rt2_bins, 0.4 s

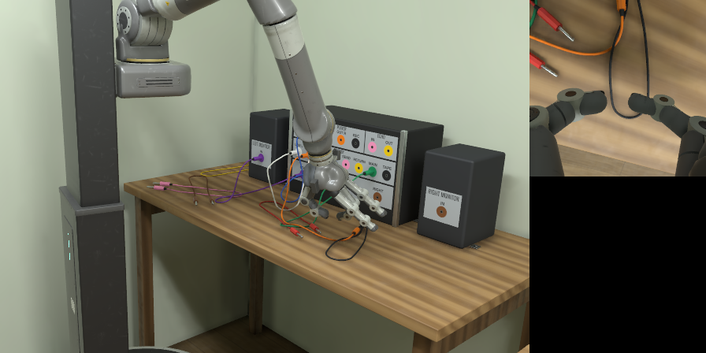R 448 -348 92, 34 11 -93, 49 -87 8, 23, tips 0 -24 158, 30 125 157, 0 22 160, -30 123 158. Camera -419 -1528 599, 47 84 -27, 88 -48 3

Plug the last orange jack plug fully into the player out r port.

0 128 125 118 128 130 128 218 128 128 128 128 128 128 128 128 128 128 128 128
